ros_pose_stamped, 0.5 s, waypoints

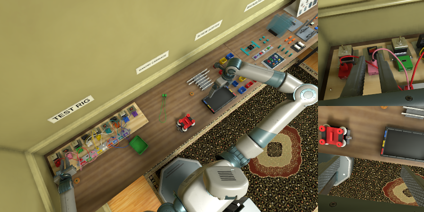R 438 -458 403, 0 0 -100, 0 -100 0, 128. L 729 667 122, 83 0 -56, 0 -100 -1, 24. Base. Camera 242 174 1353, 32 -24 -92, -59 -81 0
right_pose: {position: {x: 0.4381, y: -0.4584, z: 0.4030}, orientation: {x: 1.000, y: 0.001, z: -0.002, w: 0.000}}
right_gripper: {position: 0.1280}
left_pose: {position: {x: 0.7286, y: 0.6670, z: 0.1215}, orientation: {x: -0.883, y: 0.000, z: -0.470, w: 0.003}}
left_gripper: {position: 0.0237}
base: {forward: 0.0000, left: 0.0000, turn_left: 0.000}

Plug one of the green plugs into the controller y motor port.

right_pose: {position: {x: 0.4384, y: -0.4586, z: 0.4028}, orientation: {x: 1.000, y: 0.001, z: -0.002, w: 0.000}}
left_pose: {position: {x: 0.7157, y: 0.6651, z: 0.1958}, orientation: {x: -0.883, y: 0.001, z: -0.470, w: 0.001}}
